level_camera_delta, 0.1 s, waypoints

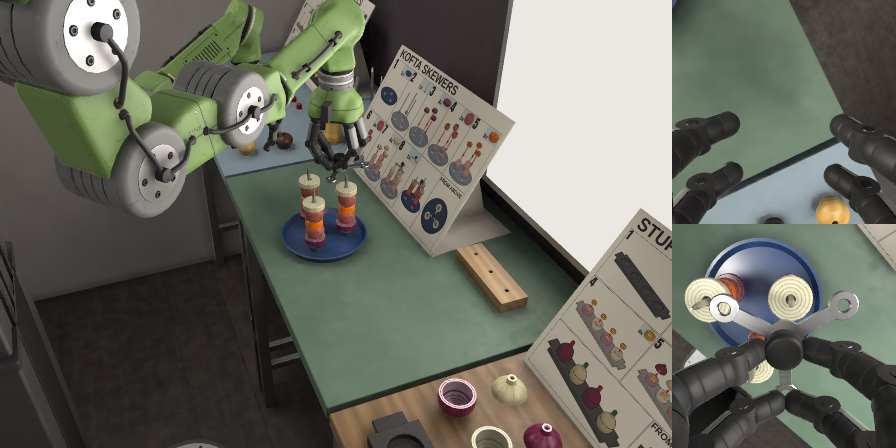R -5 596 1002, -1 100 0, 93 1 -36, 18, tips 18 -17 146, 18 18 146, -18 7 143, -18 -7 143. L -185 664 1207, 0 100 0, -98 0 17, 56, tips 19 36 146, 18 -36 147, -18 -35 147, -18 36 147. Base. Camera 795, 0 59 80, 100 1 0

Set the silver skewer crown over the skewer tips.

R485502505500501500485t500509497i500489496m500497499r500503499 L500500500501500500500t500500500i500501500m500500500r500499500 B500500500
